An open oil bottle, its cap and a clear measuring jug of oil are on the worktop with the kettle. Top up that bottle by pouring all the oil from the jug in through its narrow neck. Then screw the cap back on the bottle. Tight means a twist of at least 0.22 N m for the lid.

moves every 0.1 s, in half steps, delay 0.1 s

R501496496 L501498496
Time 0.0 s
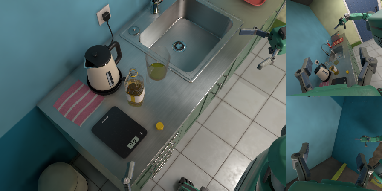C563 R576665373403507476524500403116e698703361 L503664277548507587580538453116e466669146

E511509
E536531
E566558
E586576
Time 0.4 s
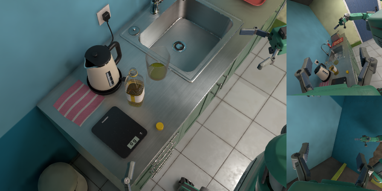C563 R576665373403507476524499403116e698703361 L503664277548507587580538453116e466669146

E586575
E563555
hold
hold
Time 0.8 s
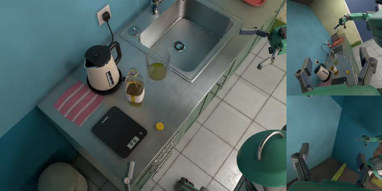C563 R576665373403507476524499403116e698703361 L503664277548507587580538453116e466669146

hold
hold
hold
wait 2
B505496500
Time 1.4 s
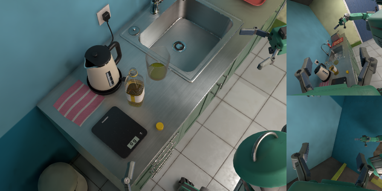C563 R576665373403507476524499403116e698703361 L503664277548507587580538453116e466669146

B515486500
B526475500
B533468500
B533468500
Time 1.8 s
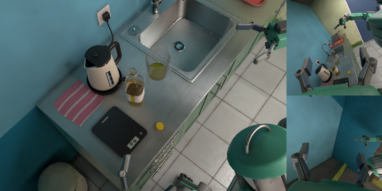C563 R573664380403508476524500403116e697703369 L499664284548506587580538453116e464669154

B528473500
B517484500
hold
hold
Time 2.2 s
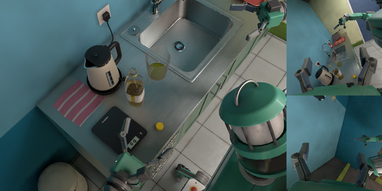C563 R573666402403506476524498403116e694703385 L500664305548508587579537452116e461669171

hold
hold
hold
hold
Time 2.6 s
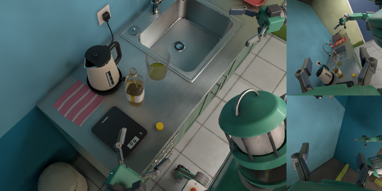C563 R570664394403508476524500403116e693702385 L497664298548506587580538453116e461671167

hold
hold
hold
hold
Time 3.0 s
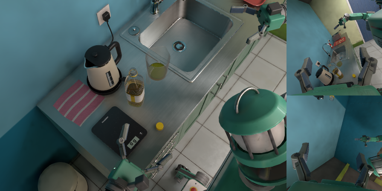C563 R572665397403507476524499403116e694703385 L499664301548507587580538453116e461669170

R480510499508500499500 L493502499500500500492 B500500500
R463526503518498497500 L489506501
R454536508539496494500 L484510510
R454538510559492493500 L481512516498502499500
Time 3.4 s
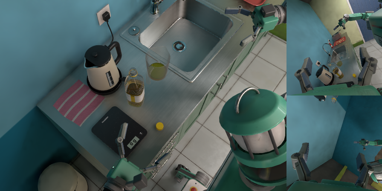C563 R567669398404511476525509404116e692702388 L497665302548507587580538453116e461669171

R455538509569488491500 L476516519497502497500
R457536507572486490500 L470520519497502495500
R458534506572482490500 L469522521497502495500
R458534506570478489500 L468522522494502495500
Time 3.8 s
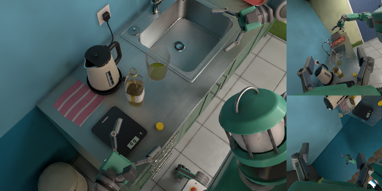C563 R557678401407529477536553423116e684698398 L491669307550508586580534451108e457670175

R458536509567476489500 L468522525494502495500
R458536509566474491500 L469524524494502495500
R459536507564470490500 L469524524494502495500
R459534507566466488500 L469522524495502496500
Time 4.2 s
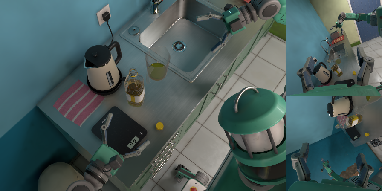C563 R548686403414547479552579466116e673696409 L484675313552510585580529448108e454670181

R458534506563464488500 L466522524495502496500
R457534507560462488500 L466524524494502495500
R459534507559458487500 L466522524494502495500
R459534507557454486500 L469522524494502495500
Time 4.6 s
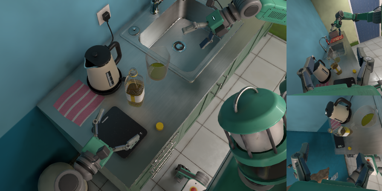C563 R537696406427566482560575527116e655694420 L476681320554512583580523444108e450671190

R459534507554452486500 L469522524494502495500
R459534507551452486500e418500527 L466522524495502493500e484512537
R459534507550450485500 L466524524494502495500e484514537
R457534507547446485460 L466524524494502495500
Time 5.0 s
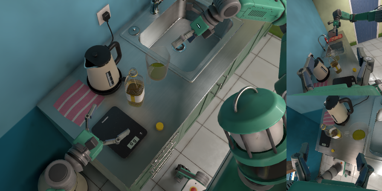C563 R529703408439578485551553568116e642693425 L469686325556513582580517442108e447672195

R459532507544444485460 L469522524495502496500
R459534507543442484460 L469522524495502496500
R459534507540440481500 L469522524494502495500
R459534507537438482500e412500504 L468522525494502495500
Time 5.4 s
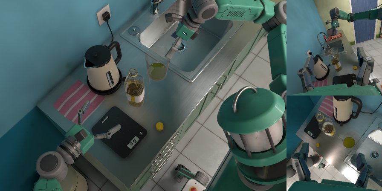C563 R519712411457590489513518598102e621691429 L461692332559514580579511440108e444674205

R459534507533438481466e418504500 L468522525494502495500
R459536507530436481500e419498496 L468522525494502495500
R461534509527434481500e417498492 L468522525494502495500
R464534508523434480500e420504489 L469522524494500498500
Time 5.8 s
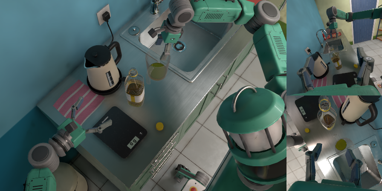C563 R511720413473596493472499596068e608691428 L455697337561516578578506438108e443675212

R465538507521434479500 L469522524494500498500
R466542505518434479500 L473520522495502496500
R469550505514434478500 L477516520
R474558506510440479500e438518481 L480512517498500499500
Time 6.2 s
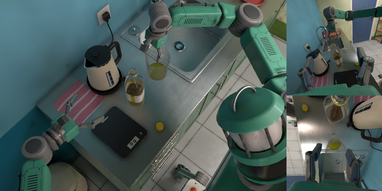C563 R502729415492600498429496570068e592691426 L448702343562517576577501437108e442677221

R486558504506462487500e461528487 L485508511
R498550499504484495500e485526495 L491506508
R504526498 L497500503
R504504498500498500500
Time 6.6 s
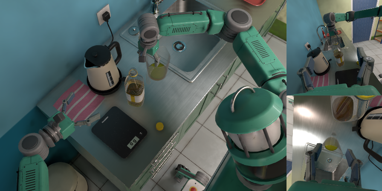C563 R499741416501600501414500551068e584696423 L444705346562517576577500437108e442679226

hold
hold
L501498498498500499500
hold
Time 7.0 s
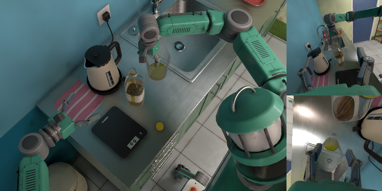C563 R500741416501600501414501550068e584696423 L444705346562517576577500437108e442679226

R503496497
R504494495
hold
hold
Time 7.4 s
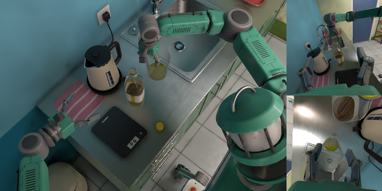C563 R500741416501600501414501550068e584696423 L444705346562517576577500437108e442679226

hold
R506514500
R510534501502496501500
R514556502500494500500
R511566502500494500500e506538502 Le499504510
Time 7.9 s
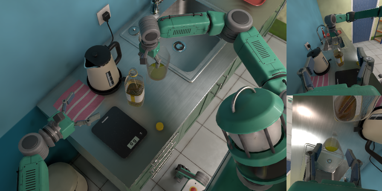C563 R501745416501600501413500550068e585697424 L444705346562517576577500437108e442679226

R507568501500496500500e498538499
R504558498e497532497
R503544500
R504530498
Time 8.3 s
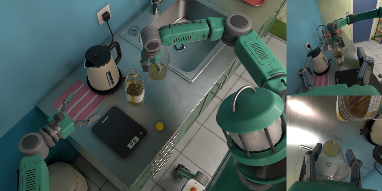C563 R502759417501600501412501547068e587704424 L444705346562517576577500437108e442679226

R501512498
R501502498
hold
R503496497500500500460
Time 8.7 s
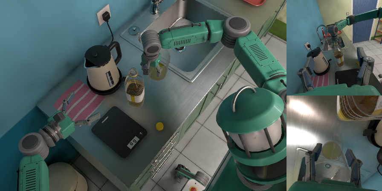C563 R502764417501600501412501547068e587706424 L444705346562517576577500437108e442679226

R503496497500500500460
R501496498502500501460
hold
R501498498500500500460
R501498498500500500460
R503496497500500500473
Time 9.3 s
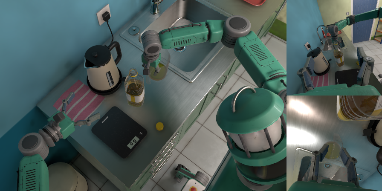C563 R502764417501600501412500547027e587706424 L444705346562517576577500437108e442679226

R503496497
hold
hold
hold
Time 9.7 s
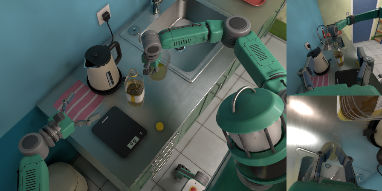C563 R502764417501600501412500547009e587706424 L444705346562517576577500437108e442679226

hold
R501496498
R501488498
R501480498
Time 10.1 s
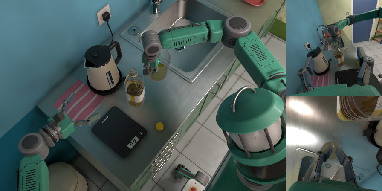C563 R502764416501600501412500547009e587705424 L444705346562517576577500437108e442679226

R503468500
R503458497
R503454497e491486498
R501456498e494492498
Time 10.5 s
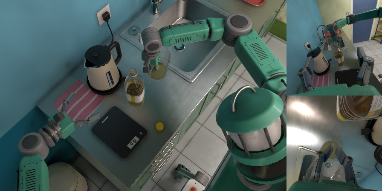C563 R502758417501600501412500547009e587702424 L444705346562517576577500437108e442679226

R501464498
R501472498
hold
R503492497
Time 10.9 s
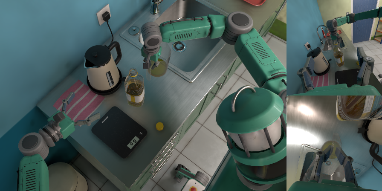C563 R502752417500600501412500547009e587701424 L444705346562517576577500437108e442679226

hold
hold
R501480498
R498464499501504498500
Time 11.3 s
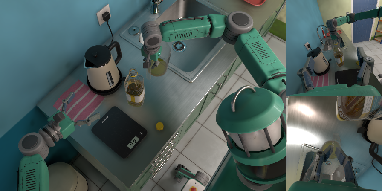C563 R502751417500600501412500547009e587700424 L444705346562517576577500437108e442679226

R494446500503512500500
R492438503503520500500e482480493
R488432508502532501500
R483430514499540502500
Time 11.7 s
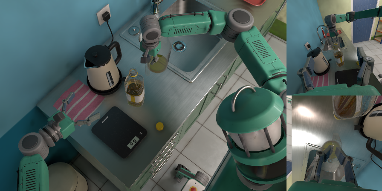C563 R501742418501600501416500554009e585696424 L444705346562517576577500437108e442679226

R483424517496544505500
R486420519494546510500e485476493
R489422522491548516500
R493426523489546519500
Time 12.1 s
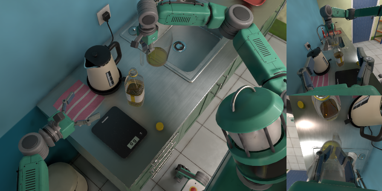C563 R497727422497600497438500578009e583690422 L444705346562517576577500437108e442679226

R489426519490544523500
R484428513492544525500
R479432509493544523500e508490499
R476434503495544524500e501492498
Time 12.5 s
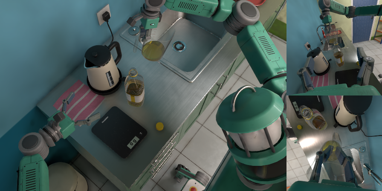C563 R494712426478597493469500595009e587685423 L444705346562517576577500437108e442679226

R473440498498544524500e500488497
R471440496501544527500e504488498
R471442491503544527500
R471448485502544525500
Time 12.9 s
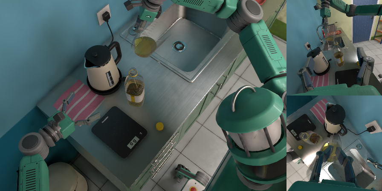C563 R488699427458591502502499600009e589683423 L444705346562517576577500437108e442679226

R469454481505544525500
R467458480508546525500e479488490
R470466477509546523500
R471474472512544523500
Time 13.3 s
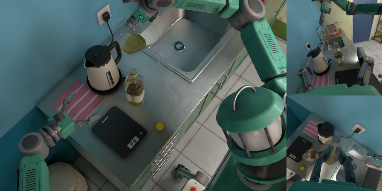C563 R480690424445581522535499594009e588679422 L444705346562517576577500437108e442679226

R474484472514544523500
R476494469514544520500e455494479
R479502472516542519500
R484508473515538516500
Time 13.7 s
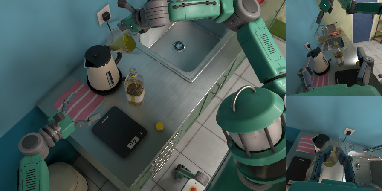C563 R474687418445566551567499574009e579676418 L444705346562517576577500437108e442679226

R488508474515532516500
R491510477515526513500
R494512479515516510500
R497510482511506509500
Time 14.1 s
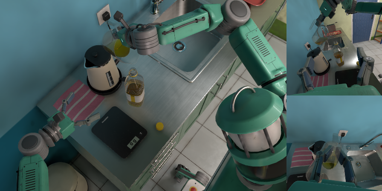C563 R471690414451554568581499558008e572675414 L444705346562517576577500437108e442679226

R501504490506502505500
hold
hold
hold
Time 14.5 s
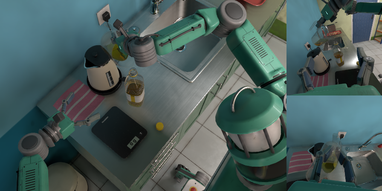C563 R470692411452548573583499556008e570675413 L444705346562517576577500437108e442679226

hold
hold
R506496500
hold
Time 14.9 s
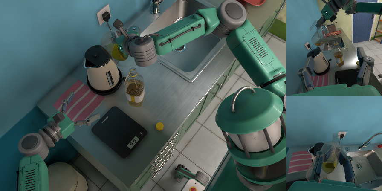C563 R470692412452549573583499556008e570675413 L444705346562517576577500437108e442679226

R504496501
hold
hold
hold
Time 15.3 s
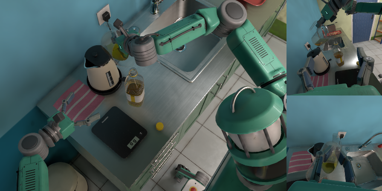C563 R470692412452549573583499556008e570675413 L444705346562517576577500437108e442679226

hold
R504496498500500503500
hold
hold
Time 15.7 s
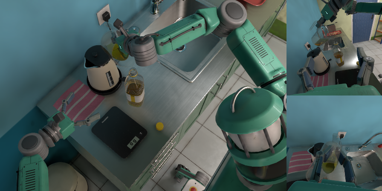C563 R470692412451548573583500556008e570675413 L444705346562517576577500437108e442679226

R504494498
L504496498
hold
hold
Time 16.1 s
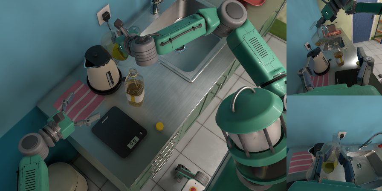C563 R470692412451548573583500556008e570675413 L444705346562517576577500437108e442679226

hold
hold
hold
hold
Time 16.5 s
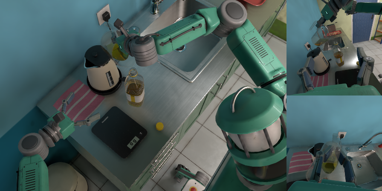C563 R470692412451548573583500556008e570675413 L444705346562517576577500437108e442679226

hold
R507494495504500501500e494510500
R509494492507500504500
R511496491506500505500
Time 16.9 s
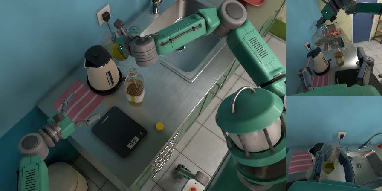C563 R470692412451547573583500556008e570676413 L444705346562517576577500437108e442679226

R511496494506500505500
R509496492507500504500
R509496492509500505500e498492496
R508496491506500505500e501484496
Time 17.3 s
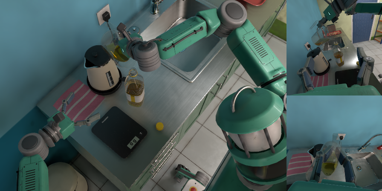C563 R471692410450542575583500556008e571676414 L444705346562517576577500437108e442679226

R508494494505500504500e500484494
R507492495505500504500e498490496
R507494495505500504500
R507494495
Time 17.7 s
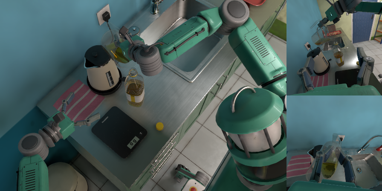C563 R472691409448537577583500556008e572673413 L444705346562517576577500437108e442679226

R505494497503500503500
R505492497
R505494497504500501500e497490495
R507494495504500501500e497484492
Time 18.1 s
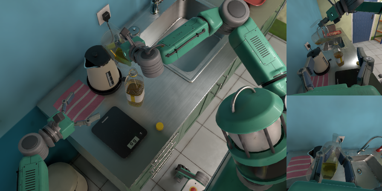C563 R473691408448535578583500556008e572672413 L444705346562517576577500437108e442679226

R505494494503500503500e498484493
R505494494503500503500e497492495
R505492497503500503500e495498496
R505494497503500503500
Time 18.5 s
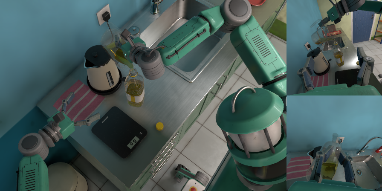C563 R473691407447532578583500556008e572669412 L444705346562517576577500437108e442679226

R505494497503500503500
R505494497503500503500
R505494497503500503500
R507494495503500503500
